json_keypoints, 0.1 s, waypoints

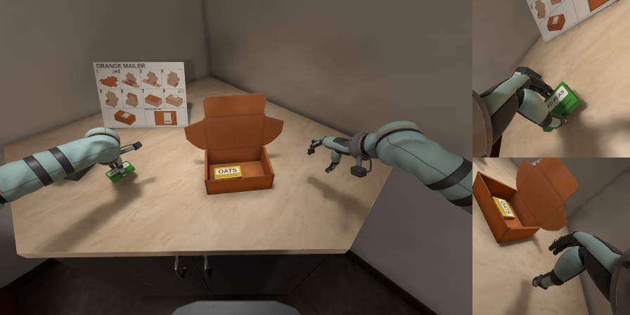R 494 -251 152, 17 9 -98, 85 49 20, 60, tips 13 3 105, 18 76 106, 3 76 105. L 539 413 57, 0 0 -100, -63 -77 0, 45, tips 13 -10 105, 18 -68 106, 3 -68 105. Base. Head 0 41. Camera 107 0 542, 71 0 -70, 0 -100 0
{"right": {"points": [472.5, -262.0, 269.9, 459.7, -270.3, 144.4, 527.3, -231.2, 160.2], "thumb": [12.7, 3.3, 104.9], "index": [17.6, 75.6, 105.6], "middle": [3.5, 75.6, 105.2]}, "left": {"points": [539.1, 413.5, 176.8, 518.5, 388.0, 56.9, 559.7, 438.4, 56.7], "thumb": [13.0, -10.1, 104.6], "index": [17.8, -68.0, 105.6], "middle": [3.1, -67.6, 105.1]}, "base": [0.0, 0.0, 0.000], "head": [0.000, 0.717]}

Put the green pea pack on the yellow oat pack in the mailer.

{"right": {"points": [472.2, -262.1, 270.0, 459.6, -270.2, 144.6, 526.4, -231.2, 160.2], "thumb": [12.7, 3.6, 104.5], "index": [17.5, 75.5, 105.7], "middle": [3.5, 75.3, 105.3]}, "left": {"points": [493.7, 363.0, 238.5, 475.2, 345.8, 118.6, 511.7, 380.1, 118.5], "thumb": [13.0, -21.3, 103.6], "index": [17.7, -62.7, 105.2], "middle": [3.3, -61.5, 103.9]}, "base": [0.2, -0.3, 0.000], "head": [-0.010, 0.712]}
